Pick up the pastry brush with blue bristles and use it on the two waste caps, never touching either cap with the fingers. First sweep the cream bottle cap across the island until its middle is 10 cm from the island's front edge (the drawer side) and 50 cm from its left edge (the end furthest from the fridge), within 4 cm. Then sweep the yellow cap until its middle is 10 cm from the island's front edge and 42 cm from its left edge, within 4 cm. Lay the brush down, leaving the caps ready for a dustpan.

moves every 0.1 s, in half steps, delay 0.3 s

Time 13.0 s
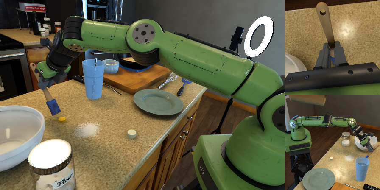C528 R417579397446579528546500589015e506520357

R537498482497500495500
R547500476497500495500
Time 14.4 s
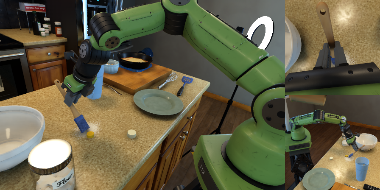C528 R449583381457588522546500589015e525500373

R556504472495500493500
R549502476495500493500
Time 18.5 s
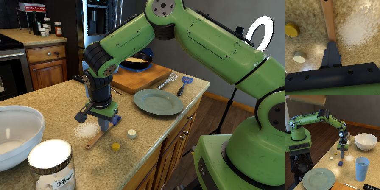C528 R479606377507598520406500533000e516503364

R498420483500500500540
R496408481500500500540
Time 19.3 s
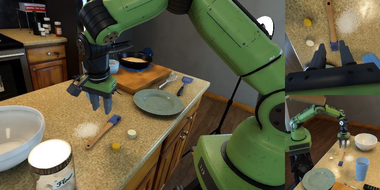C528 R477577371506598520406499533049e523484354

hold
hold
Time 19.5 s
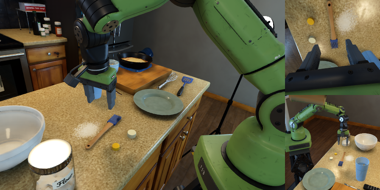C528 R477572370506598520406499533076e523482353

hold
hold
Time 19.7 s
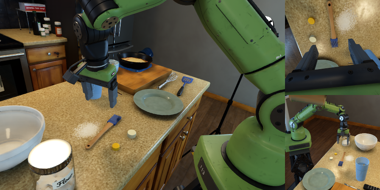C528 R477571370506598520406499533076e523482353

R502500500
R503500503
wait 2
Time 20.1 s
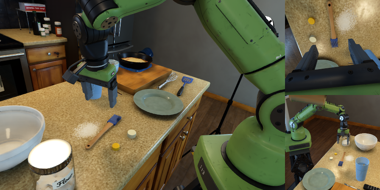C528 R477571370506598520406499533076e523482353

hold
hold
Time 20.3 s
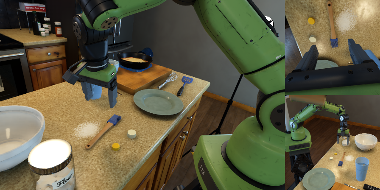C528 R477572370507598520406499533076e523482353

hold
hold
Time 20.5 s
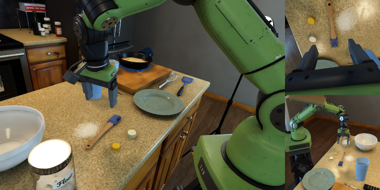C528 R477572370506598520406499533076e523482353

hold
hold
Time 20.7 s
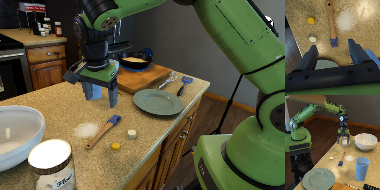C528 R477572370506598520406499533076e523482353

hold
hold
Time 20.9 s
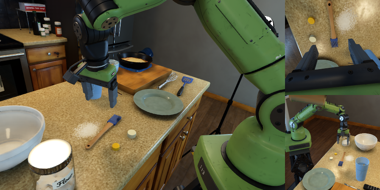C528 R477572370506598520406499533076e523482353

hold
hold
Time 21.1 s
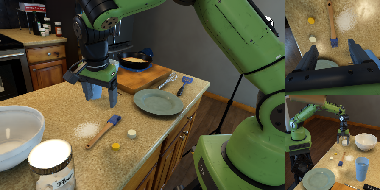C528 R477572370506598520406499533076e523482353

done
